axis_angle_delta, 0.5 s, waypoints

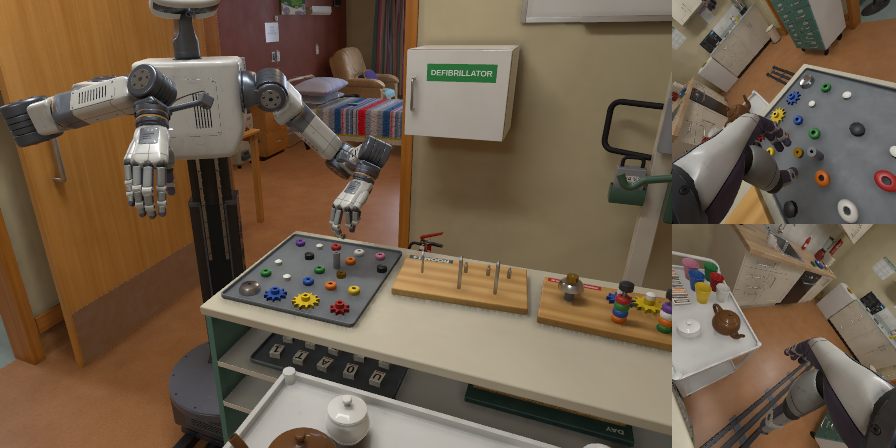R 624 20 330, 0 0 -100, 100 0 0, 96, tips 15 -12 123, 21 106 124, 4 106 125, -13 107 122, -28 104 102. L 348 404 119, 0 0 -100, -68 74 0, 32, tips 15 -23 124, 24 -70 125, 6 -70 125, -10 -40 66, -22 -39 60. Base. Camera 1531 250 640, -92 10 -39, 11 99 -2

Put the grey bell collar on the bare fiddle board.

right position: 0.0 0.0 -0.1
left position: -1.1 -2.7 -3.2; rotation: -0.07 0.04 -1.00 3.7; thumb: 0.0 0.0 0.0; index: 0.0 0.0 0.0; middle: 0.0 0.0 0.0; ring: 0.0 0.0 0.0; little: 0.1 0.0 -0.1
base: 0.0 0.0 0.0
